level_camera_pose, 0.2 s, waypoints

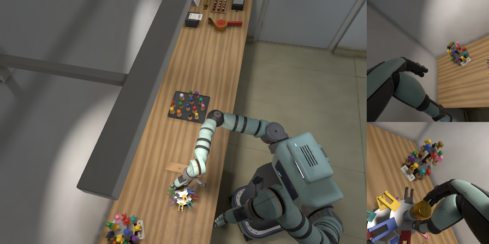R -82 1238 324, 0 100 1, -95 1 -32, 39, tips 12 14 105, 18 65 106, 4 65 105. L 109 858 118, 0 100 0, 95 0 30, 81, tips 13 10 103, 18 -89 104, 3 -90 105. Base. Camera 1498, -5 87 49, 100 6 0
R480809331500600501405501468039t500500500i500500500m500500500 L527714280500600500595500530081t500500500i500500500m500500500 B500500500

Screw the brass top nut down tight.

R479810331500600500428501430040t499499500
